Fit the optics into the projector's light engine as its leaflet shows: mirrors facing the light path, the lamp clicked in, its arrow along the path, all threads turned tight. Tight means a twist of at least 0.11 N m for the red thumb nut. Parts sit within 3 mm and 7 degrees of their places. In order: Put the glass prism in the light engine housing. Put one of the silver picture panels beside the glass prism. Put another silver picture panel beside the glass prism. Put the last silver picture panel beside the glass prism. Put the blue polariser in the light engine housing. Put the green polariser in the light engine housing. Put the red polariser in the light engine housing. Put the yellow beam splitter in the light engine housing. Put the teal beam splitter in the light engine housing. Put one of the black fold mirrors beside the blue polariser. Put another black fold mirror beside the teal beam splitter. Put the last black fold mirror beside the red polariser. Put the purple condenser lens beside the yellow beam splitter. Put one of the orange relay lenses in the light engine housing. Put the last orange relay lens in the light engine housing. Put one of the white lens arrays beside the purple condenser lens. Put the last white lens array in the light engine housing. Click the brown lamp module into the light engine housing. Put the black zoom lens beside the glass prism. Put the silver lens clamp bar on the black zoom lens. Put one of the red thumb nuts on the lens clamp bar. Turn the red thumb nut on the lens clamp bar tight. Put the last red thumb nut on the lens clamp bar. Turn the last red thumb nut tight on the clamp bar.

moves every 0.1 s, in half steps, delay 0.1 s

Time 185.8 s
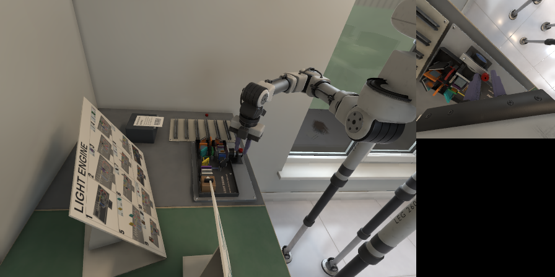C537 R544634409500600500588500453024e611582469

R500500500500412500500
R500502500500394500500e500492500
R500500500500384500500
R500500500500382500500
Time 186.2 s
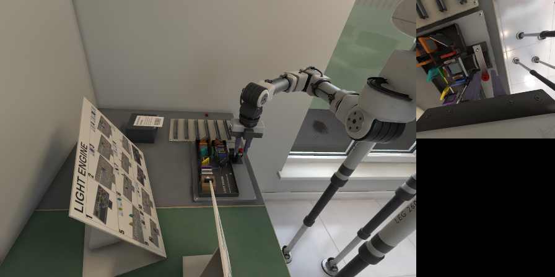C537 R544635409500600500599501516024e611580469

R500500500500382500500e500494500
R500500500500382500500
R500500500500382500500
R500498500500382500500e500496500
